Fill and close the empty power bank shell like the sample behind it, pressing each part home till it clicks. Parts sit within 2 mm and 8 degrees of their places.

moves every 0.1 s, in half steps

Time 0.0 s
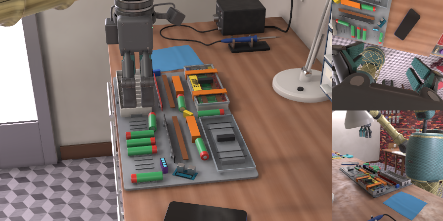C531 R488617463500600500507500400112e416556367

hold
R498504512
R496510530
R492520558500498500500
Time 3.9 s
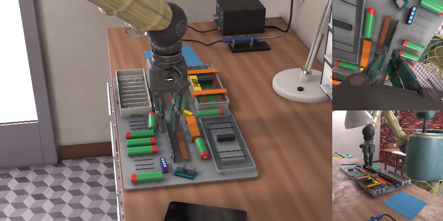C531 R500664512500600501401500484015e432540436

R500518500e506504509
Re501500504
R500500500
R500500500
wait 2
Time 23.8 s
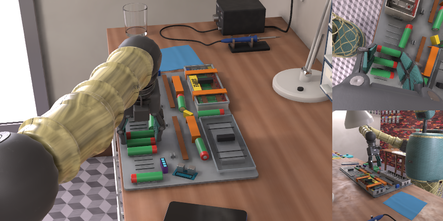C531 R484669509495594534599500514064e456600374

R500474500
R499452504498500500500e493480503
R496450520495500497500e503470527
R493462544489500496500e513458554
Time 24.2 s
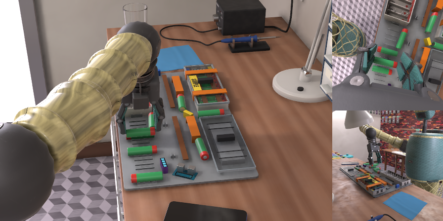C531 R484661511496594533599500513064e456596376

R489480571481500492500e525444595
R485492591478500489500e529436626
R483500601474502488500e526434644
R483502601474502488500e518440651
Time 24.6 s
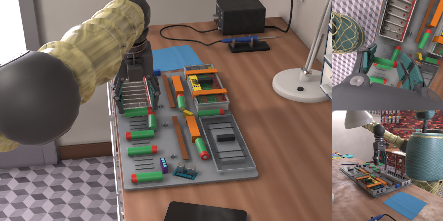C531 R481658528502598517599496513064e461583401

R485506593478502489500e512452641
R486508581482500490500e505464624
R491512553487500493500e503480586
R494514527493500496500e503494547
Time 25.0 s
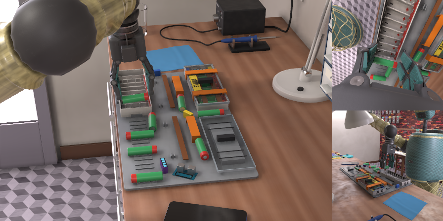C531 R479660545508600503599491514064e463575427

R498508510
R500504502
hold
hold
hold
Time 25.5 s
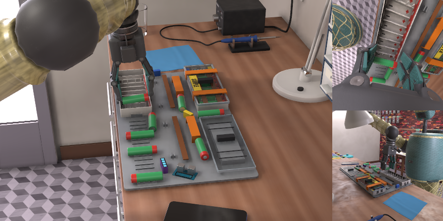C531 R478662547509600502599491514064e463575429

R500510502
R498520502
R496520501
R496512499
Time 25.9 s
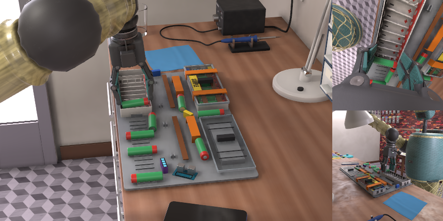C531 R478665547509600502599491514064e464576430

R500510500498500508500
R504510501497500516500
R506510501497502514500
R502504500499500506510
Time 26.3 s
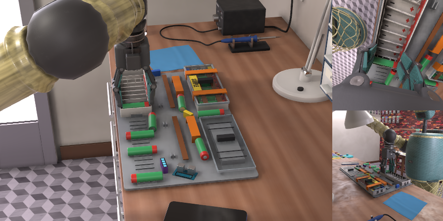C531 R479667547501600500599499513064e466579431

R498500500500500502506
hold
hold
R500498500
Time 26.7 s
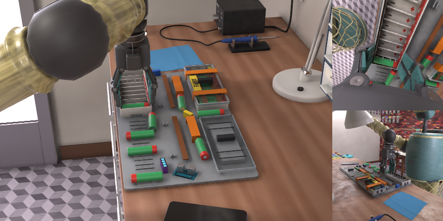C531 R479667547500600500599500513070e466580431

R500494500e501504496
R500490500500500500460e501502496
R500492500500500500460
R500496502500500498467
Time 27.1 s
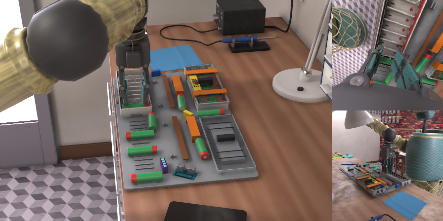C531 R479666547500600500599500513029e466580430

hold
R500502500500500500500
R501506496
R502510492502500500500
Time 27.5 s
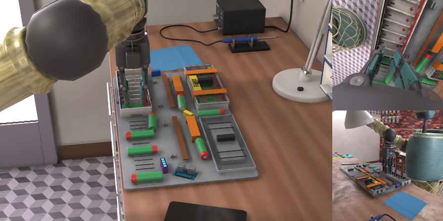C531 R479666547501600500599499513026e466580430

R501516494
R501522496
R500528500
R500530500
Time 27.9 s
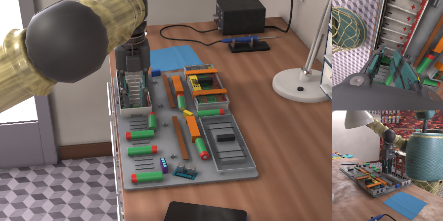C531 R479668546501600501599499513026e467580429

R500532500
hold
hold
R500520500e507516493
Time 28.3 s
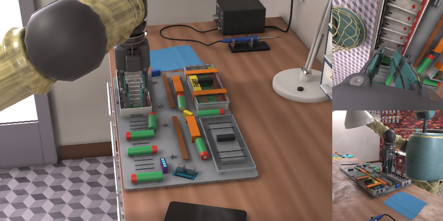C531 R479668546501600500599499513026e466580430

R500508500
R500492498
R501476496
R502468478
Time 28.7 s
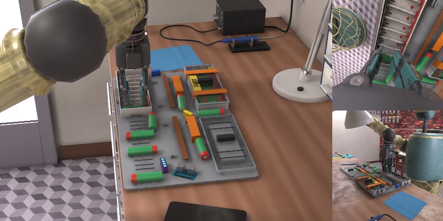C531 R479665545500600501599499513026e466580429

R508472453500498500540e490494447
R512486421500498500540e490504420
R515496397500500500540e484508401
R517500387500500500528e477508393
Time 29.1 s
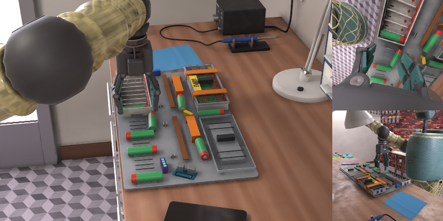C531 R482662527501600501599499514071e463579413

R517502389e475512395
R515506395e473514403
R513510405e474516417
R509516435e483516445
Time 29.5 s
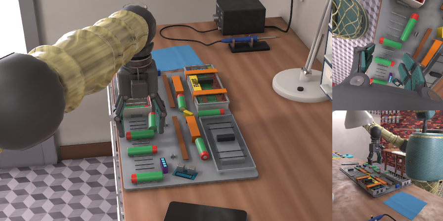C531 R485664505501600501599499514072e457582391

R505520466e495514474
R502514490
hold
hold
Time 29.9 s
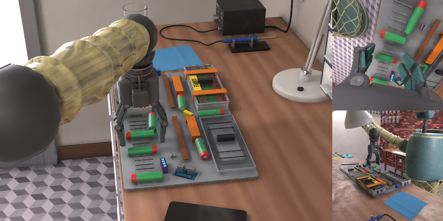C531 R485666502501600501599499514072e456584387

hold
hold
hold
R500510500498502500500
R500520500
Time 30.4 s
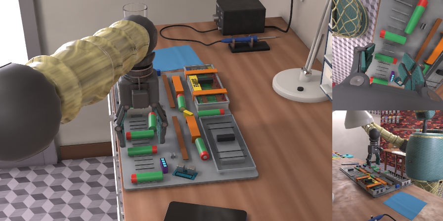C531 R485667502501600500599499513072e457584388

R500520502
R498514502
R498508500
hold
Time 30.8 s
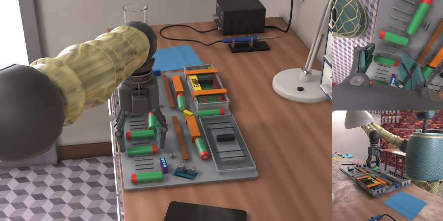C531 R485670503501600500599499513072e457585389

hold
R500500500500500502483
hold
hold
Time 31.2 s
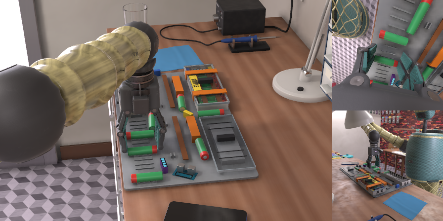C531 R485670502500600500599500513064e457585389

hold
R500494502
R500474502e495494497
R499452504e490484498
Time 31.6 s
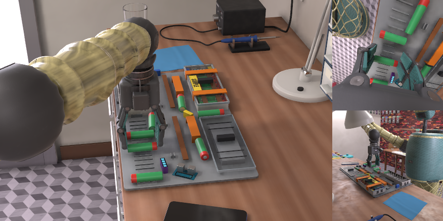C531 R485667503500600500599500513064e457585389

R496448520500500498500e493478513
R494458542e501476533
R489478571499500496500e514476562
R487492591501500494500e522480582
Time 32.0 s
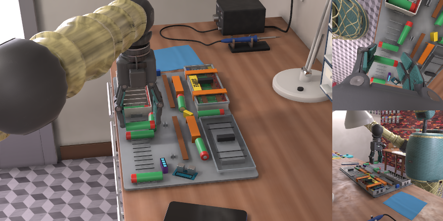C531 R484659514502600500599498513064e457580396

R483498603501500494500e522480592
R483498603501500494500e520482594
R483498601501500494500e515486595
R485500601503500495500e512488592
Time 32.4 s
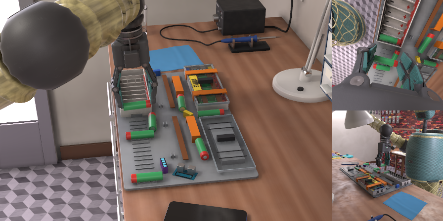C531 R480659536506600500599494513064e462576416

R485504595503498495500e509492588
R488506581e507494577
R491510553501500496500e506500552
R496512528
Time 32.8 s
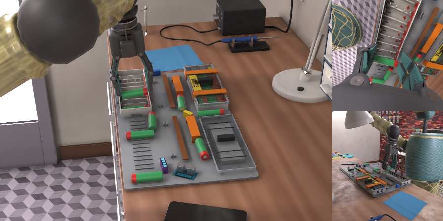C531 R478661551509600501599491514064e463575433

R498510510
hold
R500500500
hold
hold
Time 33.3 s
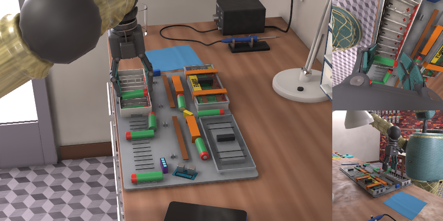C531 R478662551509600501599491514064e464575434

hold
R498510500
R498520500502500500500
R498518500
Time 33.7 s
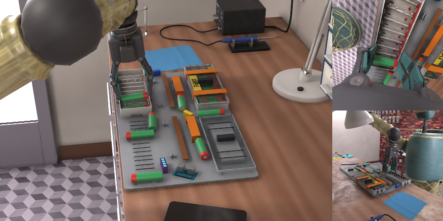C531 R478665551509600502599491514064e464576434

R496510499
R498510500498500508500
R504512501497500516500
R506510501497500514500
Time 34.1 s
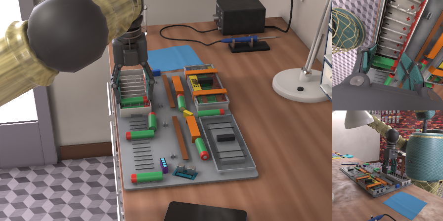C531 R478667551502600501599498514064e466579435

R502504500499500506510
R498498500500500502506
hold
hold
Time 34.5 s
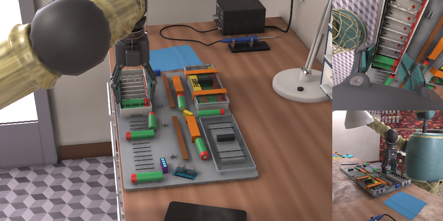C531 R478667551500600500599500514070e467580435

hold
R500494502e503504496
R500490500500500498460
R500494500500500500460
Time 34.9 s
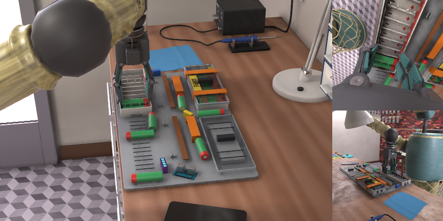C531 R478666551500600500599500514047e467580434

R498496500500500500467
R500500502
hold
R500506500
